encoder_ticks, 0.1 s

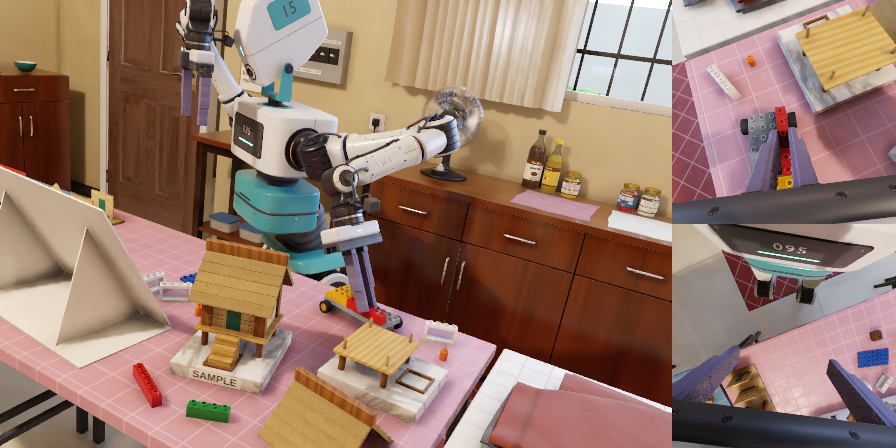R joints 146 9 -97 86 -35 97 -103, 303 14 1118, 0 0 -100, 0 100 0, 128. L joints 60 135 -75 129 74 -78 -73, 125 634 856, -12 45 -88, 97 26 0, 14. Torso joints 243. Base. Camera 778 1490 1371, -52 -80 -31, -86 50 13
3709,2151,946,3022,1649,3154,873,128,2733,3587,1190,3519,2889,1160,1221,14,243,0,0,2048

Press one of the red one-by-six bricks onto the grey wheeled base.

3709,2145,946,3015,1649,3156,872,128,2730,3578,1165,3515,2880,1176,1221,0,243,0,0,2048
